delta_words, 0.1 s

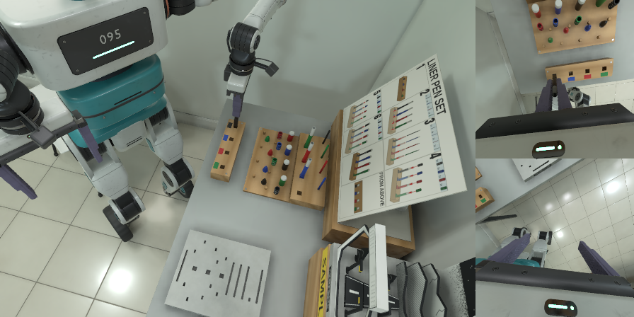R -318 555 319, 0 100 0, -75 0 -66, 128. L 50 702 652, 0 100 0, -24 0 -97, 12. Base. Camera 817, 6 83 56, 100 -7 0

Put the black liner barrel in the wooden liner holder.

L down 6 close 11 B500500500
